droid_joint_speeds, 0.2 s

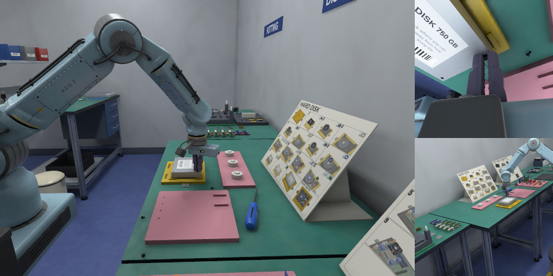R joints 81 45 24 98 -38 50 -36, 292 -486 873, 0 0 -100, -37 -93 0, 5. Torso joints 505. Base. Camera -508 -496 1219, 96 -3 -29, -3 -100 0

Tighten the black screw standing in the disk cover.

[-0.36, -0.08, -0.54, 0.00, 0.61, -0.15, 1.77, 1.00, 0.000, 0.000, 0.000, 0.00]
